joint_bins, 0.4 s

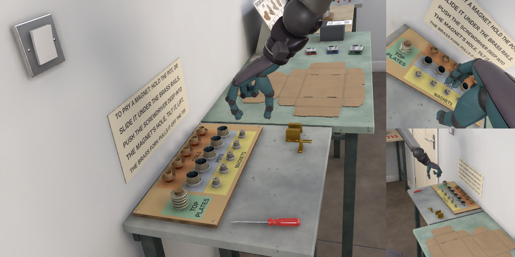R joints -24 35 -29 119 -61 -19 65, 528 21 176, 0 0 -100, 100 9 0, 50, tips 15 14 125, 24 79 126, 6 79 125, -10 40 66, -21 39 59. Torso joints 788. Base. Camera 242 772 554, 46 -77 -44, -88 -44 -15

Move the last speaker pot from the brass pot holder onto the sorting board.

127 128 127 129 129 128 127 132 128 128 128 128 128 128 128 128 128 128 128 128 128 128 128 128 128 128 128
